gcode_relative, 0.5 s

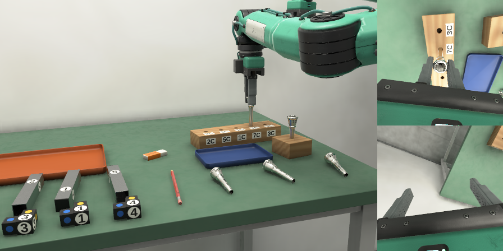R 667 -28 267, 2 3 -100, 8 100 4, 110. L 675 270 116, 0 0 -100, -71 71 0, 26. Camera 140 1192 319, 62 -75 -25, -78 -63 -3

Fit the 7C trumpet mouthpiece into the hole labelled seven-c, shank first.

T2 G91 G1 X-0.2 Y0.2 Z-21.3 A0.0 B0.0 C0.0 S0.0
